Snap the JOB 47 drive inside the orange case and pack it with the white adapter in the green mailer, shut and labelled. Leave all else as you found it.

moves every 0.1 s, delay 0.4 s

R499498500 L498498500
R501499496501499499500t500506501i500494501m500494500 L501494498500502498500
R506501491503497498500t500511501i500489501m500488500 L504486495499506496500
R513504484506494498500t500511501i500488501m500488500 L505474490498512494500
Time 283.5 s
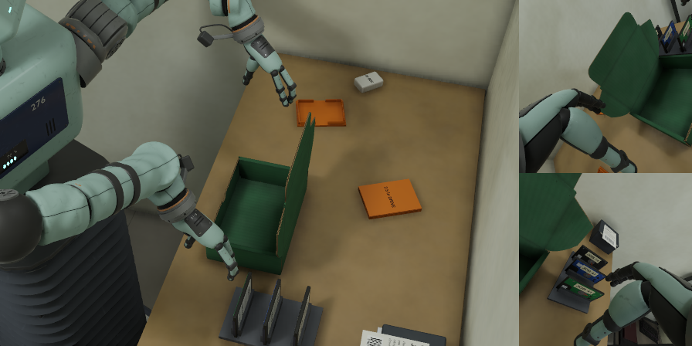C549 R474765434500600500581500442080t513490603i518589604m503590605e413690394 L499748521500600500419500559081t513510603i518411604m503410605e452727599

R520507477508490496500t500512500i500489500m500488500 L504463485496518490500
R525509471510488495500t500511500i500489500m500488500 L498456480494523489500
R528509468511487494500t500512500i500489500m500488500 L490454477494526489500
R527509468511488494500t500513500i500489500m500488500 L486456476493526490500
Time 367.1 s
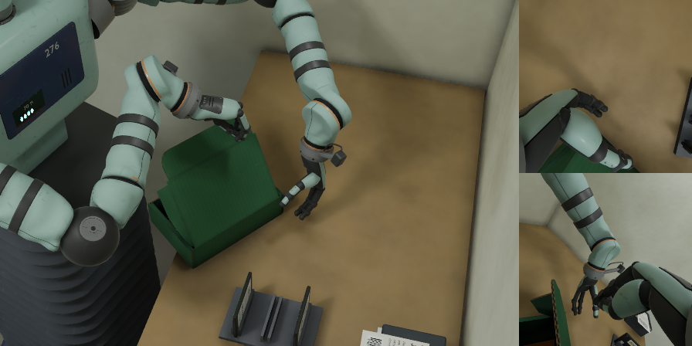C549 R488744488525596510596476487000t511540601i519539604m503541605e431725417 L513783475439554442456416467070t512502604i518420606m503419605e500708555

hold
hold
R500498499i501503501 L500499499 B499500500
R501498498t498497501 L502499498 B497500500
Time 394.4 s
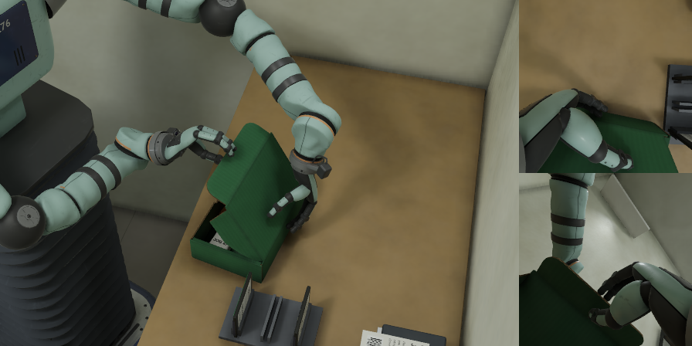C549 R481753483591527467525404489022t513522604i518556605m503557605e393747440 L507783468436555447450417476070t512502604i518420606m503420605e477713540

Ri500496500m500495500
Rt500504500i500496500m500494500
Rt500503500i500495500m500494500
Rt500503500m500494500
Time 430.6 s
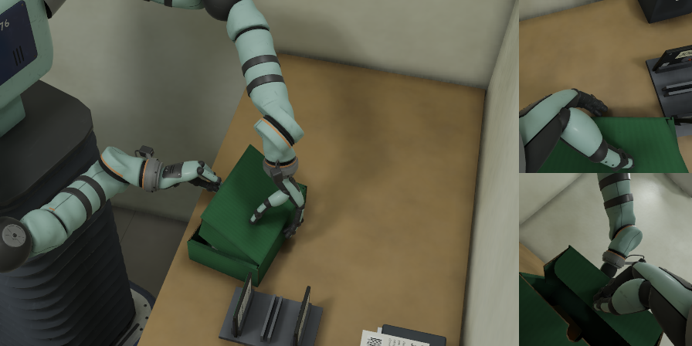C549 R476777483574567496566426485000t512535605i518543606m504540604e391745426 L502784466448576461420441492071t514503604i518419605m504419605e479708545

R501505498t500504498i499497499 L497501501501501496500
R500509498501500501500i500498499 L496502500501501494500t496497500
R498512499t500504499e500501503 L495502500501501491500
R497512500t501505498i500498499e500502504 L495502500501501490500t496497500m499502501
R496511500t500505498e498504504 L495503499501500489500
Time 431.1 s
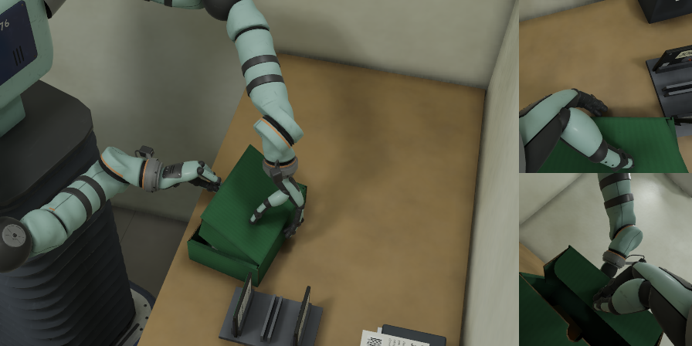C549 R476778483574567496566426485000t513535605i518542605m504540603e390745427 L501784466449577462419442492071t513502604i518419605m503419605e479708545

R494507501t500505498i500501500e497505503 L495504499502499489500
R491501502i500500499e497504500 L495505499502499489500
R489496503t500506499e497503499 L495505498502499488500
R489494504500500501500t500506499e497502498 L494505498502498488500
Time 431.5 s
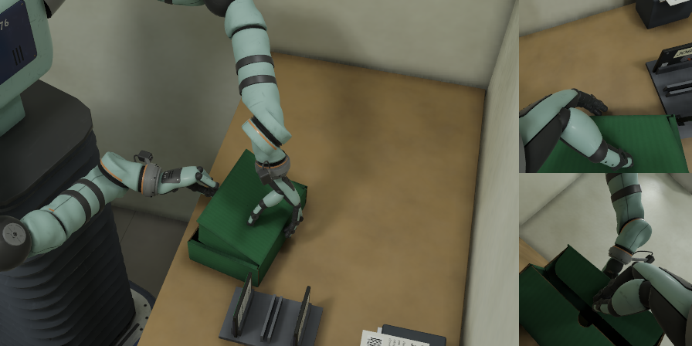C549 R474783484574567497566427485000t512534605i518541605m504539603e389747428 L501785466458583463412453493070t513501604i518419605m503419605e479706546

R489493505501500502500e497502499 L495504497502498488500m500501500
R488493505501500502500t501504498i500501500e496503499 L496503498501498489500t501497501
R490495504500500502500t501503498e497502499 L496502498501498492500t503497501
Lt504497501
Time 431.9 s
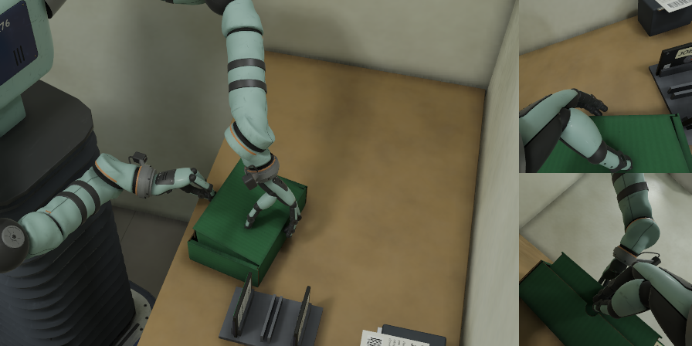C549 R470784486574568497567427485000t512534605i518541605m504542604e388749428 L500787466473589464406467490070t509503604i518419605m503420605e479705544

Rt501505498i500500499 L499498499500499498500t505503501i500495500m501495500
L502492501t505506500i500494500m501492500
L505484503t504507499i500495499m501492500
Rm500499500 L507477504t501505499m500496500
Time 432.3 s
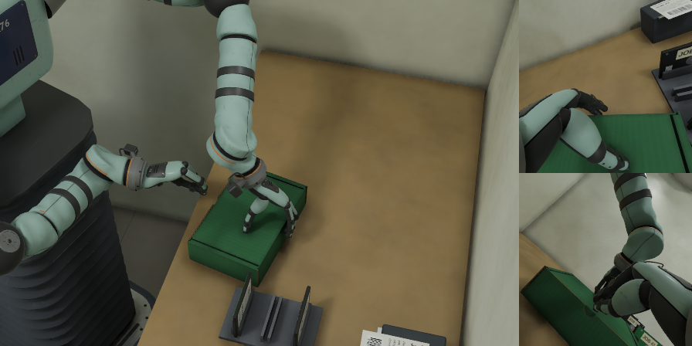C549 R466782488571570497569429484000t512534605i518541605m504543605e386750427 L500788465485593465403479488069t508501604i518419605m503420605e479706542

R498498500 L507476504
L504482503
L502489502
L501494500
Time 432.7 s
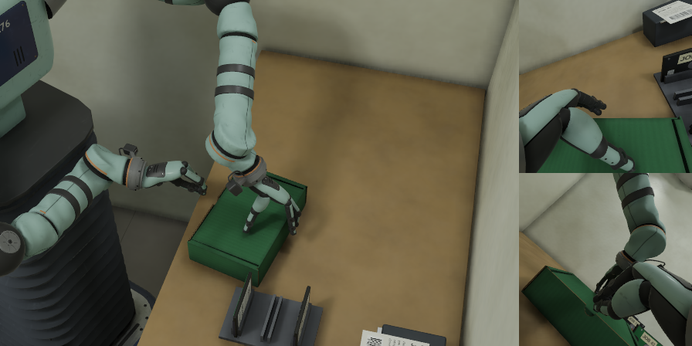C549 R466782487571570497569429484000t511534604i518540605m504543605e386750427 L502783466486593465403481487081t514507604i518414605m504412606e480702544

hold
hold
hold
R499491500i501501500
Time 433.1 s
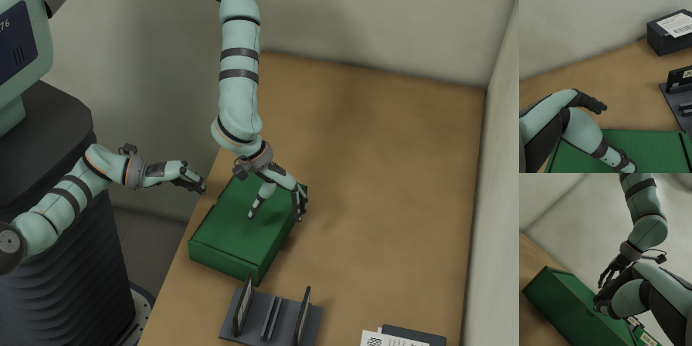C549 R466782488571570497569429484000t511534604i518540605m504542605e386750427 L504777467486593465403481487081t513509604i518416606m504412606e480699546

R499483500
R498482500t500505499
R498484500
R499490500e503496498
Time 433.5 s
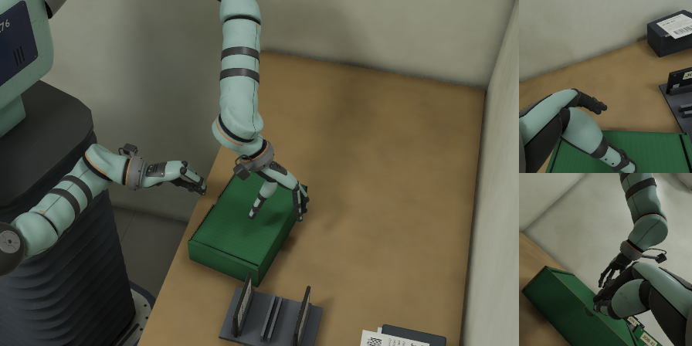C549 R466780488571570497569429484000t511534604i518540605m504542605e386749427 L504777467486593465403481487081t513509604i518416606m504412606e480698546

Rt500503498i500502500m500500499e503497499
R499498500t500503499m500501500
hold
Rt501505498i500501500m500499500
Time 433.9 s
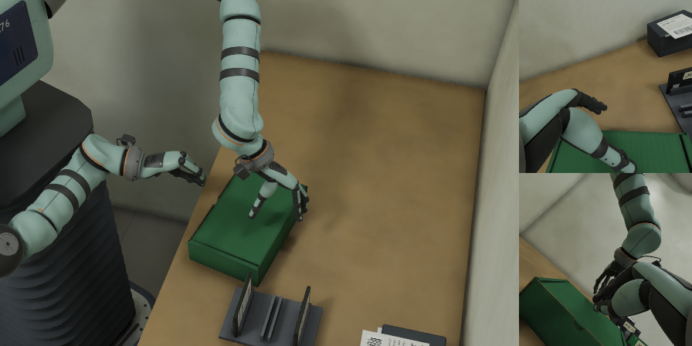C549 R466775488571570497569429484000t511534605i519540605m504542605e387748426 L504777467486593465403481487081t513509604i518416606m504412606e480698546

Rt501505498m500499500
hold
B506503502
B519509505
B532515509
B542520512
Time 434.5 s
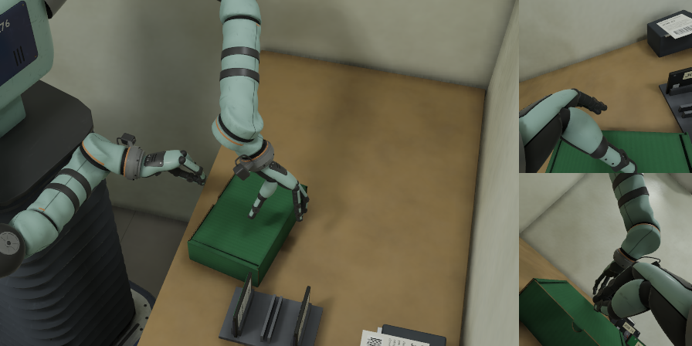C549 R466774488571570497569429484000t511535604i518541605m504543605e387748426 L504777467486593465403481487081t513509604i518416606m504412606e480698546

L507504500 B547523513
B546522512
B539518511
B527513508
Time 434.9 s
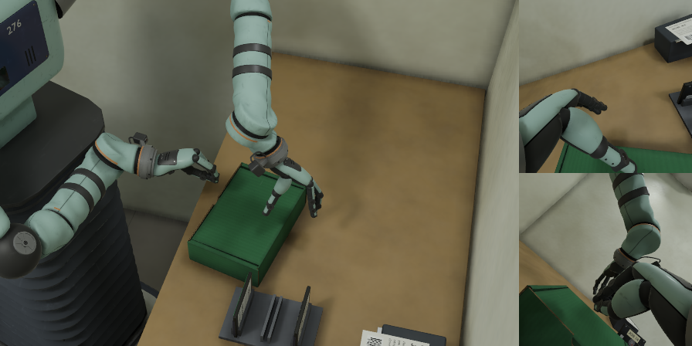C549 R476774488572570499569429486000t511535604i518541605m504543605e397748425 L514776469488593465403481485081t513509604i518416606m504412606e488699546

B512506503
R491495500
hold
hold
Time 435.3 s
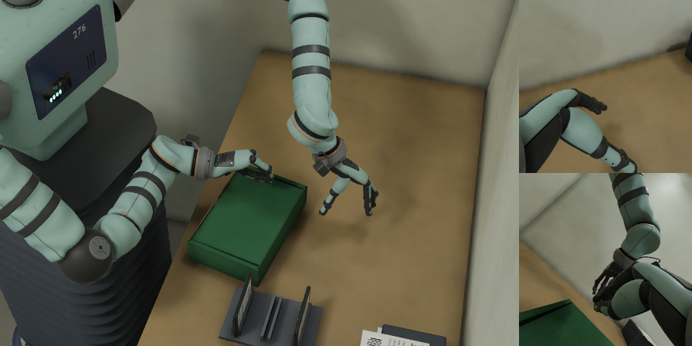C549 R501775490571571501570430488000t511535604i518541605m504543605e422748424 L540778472487593464404480481081t513509604i518416606m504412606e508698548

hold
hold
hold
hold
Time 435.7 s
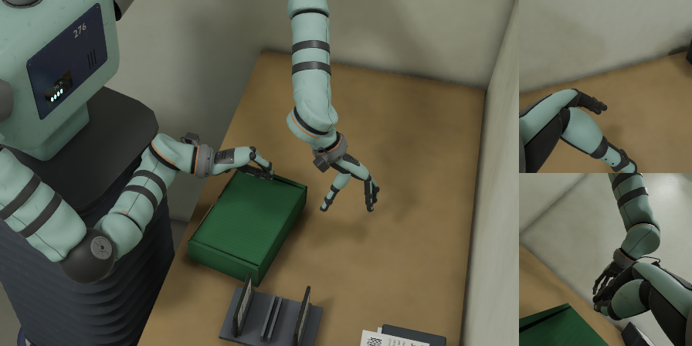C549 R499774490572570501569429488000t511535604i518541605m504543605e425748423 L538776472489593464404481481081t513509604i518416606m504412606e511698549

hold
hold
R503499493i501501500 L494496506502495500500t499499500i500498499m500501499
R509501484500499499500t500500499i501504501m500502500 L491494514504488502500t499494501i500503500m500507500
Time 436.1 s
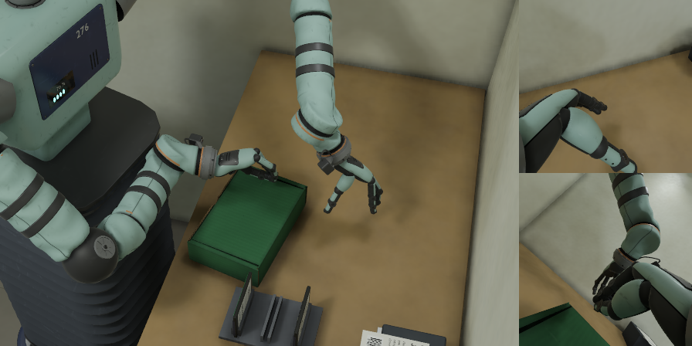C549 R501775490571570501570429488000t511535604i518541605m504543605e425748423 L540777472488593464404480481081t513509604i518416606m504412606e511698549

R514502473500499498500t500492500i501511501m500509500 L486490521506481503500t499488501i500508500m500512500
R518502464500499498500t500485500i501517502m500510500e503483477 L481488526507477503500t500486500i500506499m500512500
R518500458499499498500i501517500m500513500e503479474 L478486529508475503500t500489500m500512500
R517499455499500498500t501490500i499511499e500480474 L478486530509474504500t500491500i500505499m500512500
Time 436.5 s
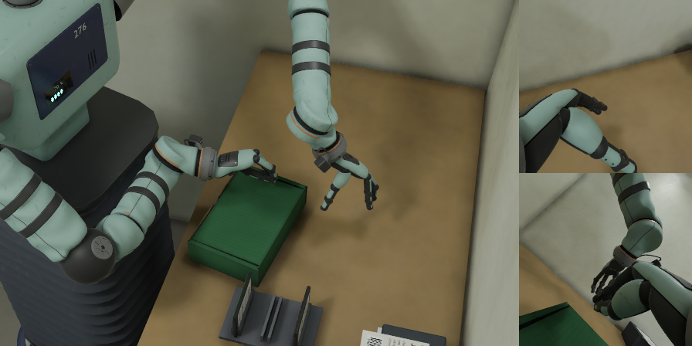C549 R502775487572570502569429489000t511534604i519541605m504543605e425747421 L538776475490594466406480472079t513507604i517418606m504414605e511697549

R516499453t501496500e498482476 L478487530510473504500t500489500i500509499m500512500
R515498452499501499500e497482477 L479487530510473504500t500488500i500511500m500512500
R514497452499502500500t501500500i499500500e496482479 L479487530509474504500t500490500i500511500m500505500
R513497453499502501500e496484482 L479487531509474504500t500497500i500505500m500504500
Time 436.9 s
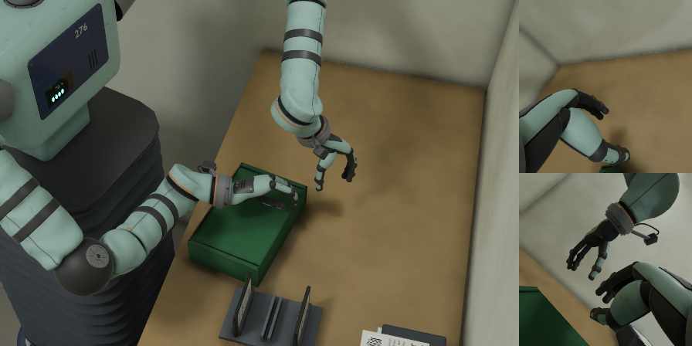C549 R510776472574568502568427490021t511522604i520556606m504554605e426741413 L531772486496596473421480442056t513494605i517425606m504427605e511691550

R513497453498503501500e497485485 L479486531509473504500t500497500i500505500m500502500
R513499453498504501500t500501501i500499500e498486488 L479487531509473504500t501493498i500505499m500504499
R513500453499504502500e499488491 L480487530509474504500t500498500i500502500m500501500
R514501454499504502500e500490494 L481488528509475504500t501492498i500505499m500503499
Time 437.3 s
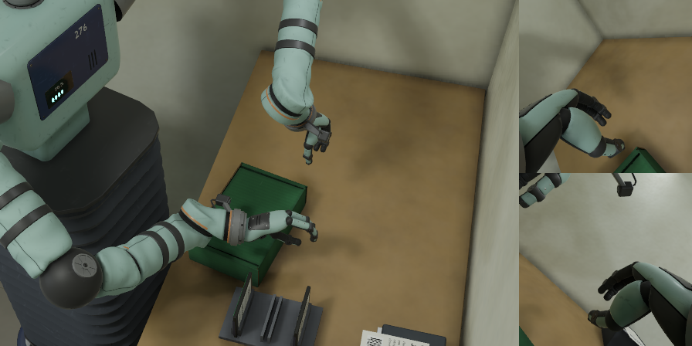C549 R518775447574567499567427490026t512520604i518559605m504558605e424731401 L521766501500599486455487411031t513482605i517438606m504439605e511685551

R515503454498505502500e503492498 L484490523507480503500t500502500i501500500m500499500
R516505455498506503500e506494502 L489493516505486502500
R516506458498506504500e508497506 L494496508503493502500t499504501
R515506463498505503500e510499510
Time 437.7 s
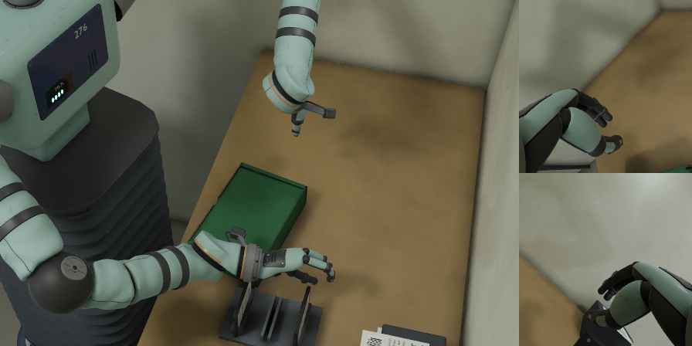C549 R523776429572569495568428488025t512520605i518558605m504558605e423726397 L514761513498600496489496401025t513478604i517441605m504441605e510684555

R511505473498504502500
R507504484499503502500
R502501492
hold
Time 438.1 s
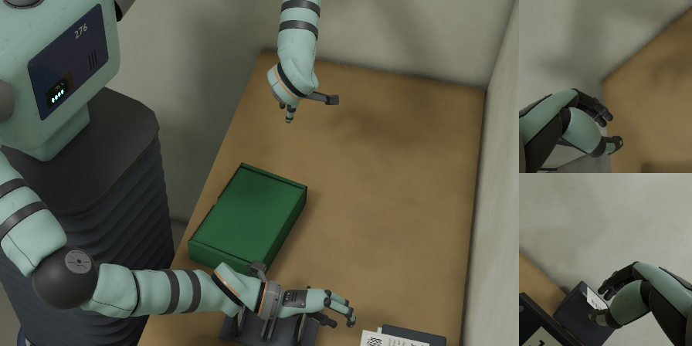C549 R532779407568572486570431484025t512521605i518558605m504558605e426724398 L510759519495600502506502400026t513480604i518441605m504441605e510683558

hold
R499498501
hold
hold
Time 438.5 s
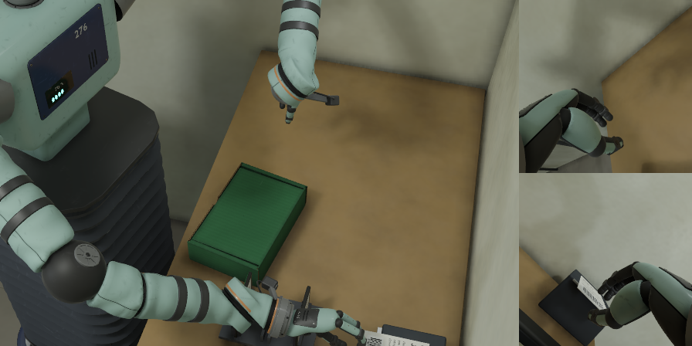C549 R534781402566573484571432483025t512521605i518558605m504558605e428724400 L510759519495600502506503400027t512480605i518441605m504441605e510683558

R499498501
L499499501
R499498501
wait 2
R499498500
R501500499
R505503497500501500500
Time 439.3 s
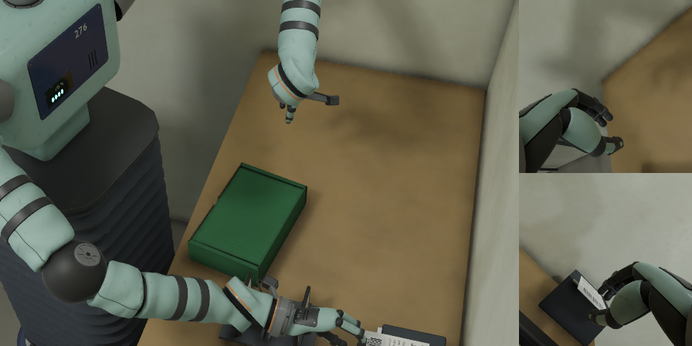C549 R534781403566573484571432483025t512521605i518558605m504558605e428724400 L510759519495600502506503400027t512480605i518441605m504441605e510683558

R509504496
R510502497
R509500497
R508499497
R505499498
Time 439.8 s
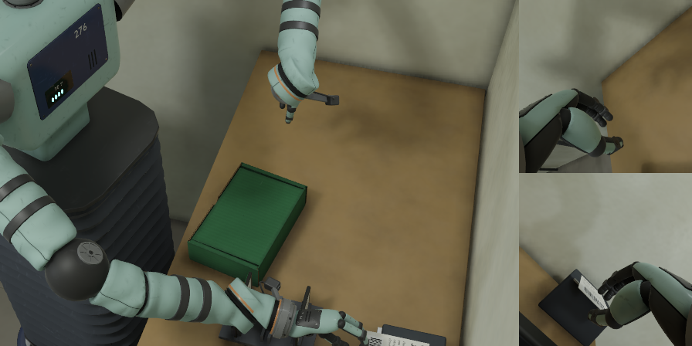C549 R535782402566573483571432482025t512521605i518558605m504558605e429725402 L510759519495600502506503400027t512480605i518441605m504441605e510683558

hold
R499498501
Rt500504500i500497500m500498500
Rt500506500i500495500m500495500
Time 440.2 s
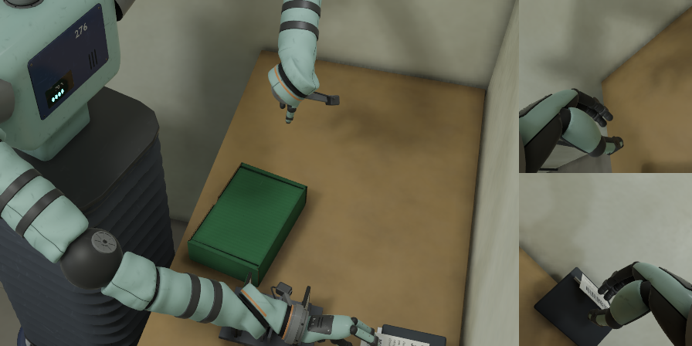C549 R541783400566574484571432482025t512521605i518558605m504558605e433727409 L510759519495600502506503400027t512480605i518441605m504441605e510683558

Ri500495500
Rt500506500i500495500m500495500
Rt500506500i500495500m500495500
Rt500506500i500495500m500495500
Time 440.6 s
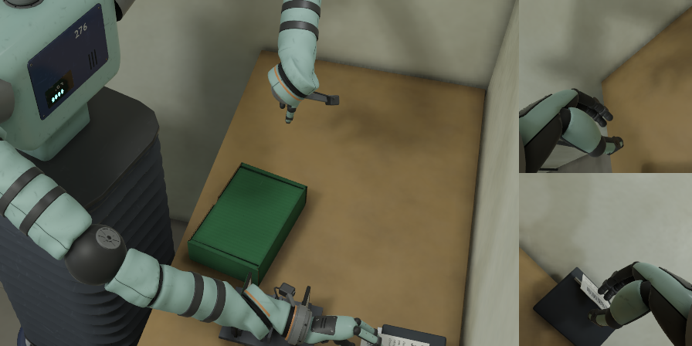C549 R541783400566573483571432482024t512521605i518557605m504558605e433728410 L510759519495600502506503400027t512480605i518441605m504441605e510683558

Rt500506500i500494500m500495500
Rt500507500i500499500m500500499
Rt501509497i499494498m500497498
hold
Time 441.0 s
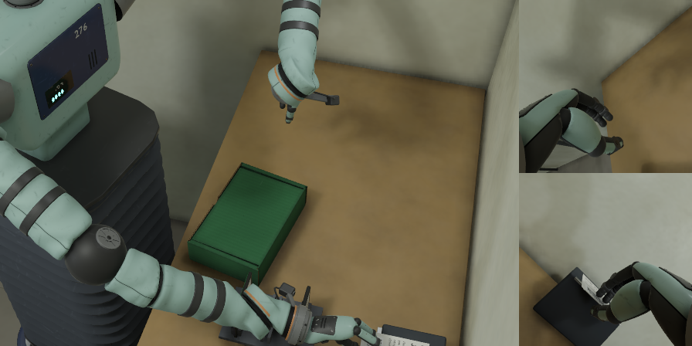C549 R541784400566573483571432482011t513528605i518551606m504552605e433728410 L510759519495600502506503400027t512480605i518441605m504441605e510683558

Rt501510496i499490497m500494499 L500499499
Rt501507498m500493499
Rm500494499
Ri500491497m500494498
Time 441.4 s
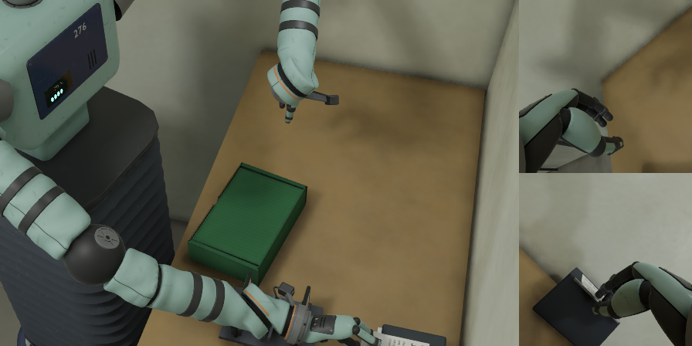C549 R541783400566573483571432482005t513533605i518550606m504551605e433728410 L510759519495600502506503400027t512480605i518441605m504441605e510683558

Rt501508498i500490497
R499500500t501509497i499489496m500494498
R499494500t501510496m500493497
R500488500t501511496i499488495
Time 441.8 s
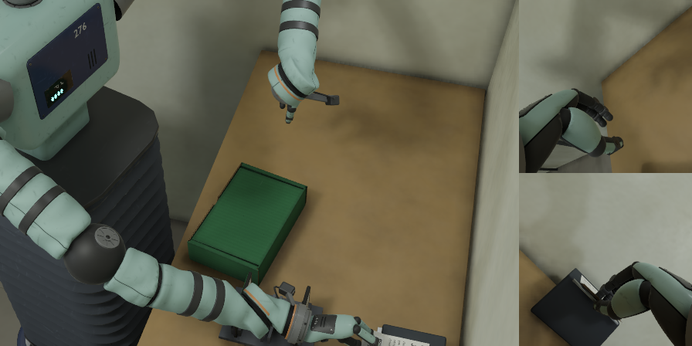C549 R541783400566573483571432482001t513534604i518548606m504549606e434727410 L510759519495600502506502400027t512480605i518441605m504441605e510683558

R500481500
R499474500t501511496i499489495e501482487
R500469499t501512495i499489495e502478488
R501465500t502514494m501495498e501477488
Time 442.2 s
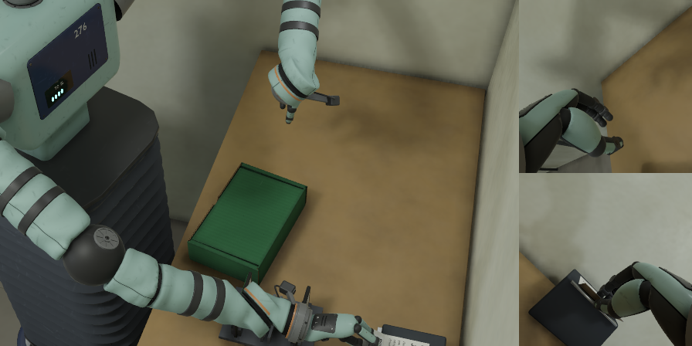C549 R542781400566573483571432482000t512537604i517546606m503547605e433727409 L510759519495600502506503400027t512480605i518441605m504441605e510683558

R499462506501496501500e498473485
R493463513503491502500t502516493i498489495e493469480
R481472523504486503500i498488494m500494497e486472477
R471481532505482504500t502517492i498487494m500493497e480480476
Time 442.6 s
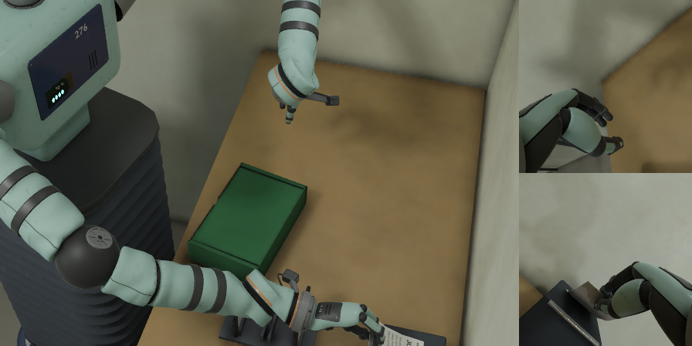C549 R543768400566573483571432482000t512537604i518544605m503546604e433716401 L510759519495600502506502400027t512480605i518441605m504441605e510683558

R468486536506480503500t503518492e480488480
R468490538506480502500t503519491i498486494
R469493539506480501500t503520490i498486493m500493496
R470496540505480501500t503521489i499484492m500492496
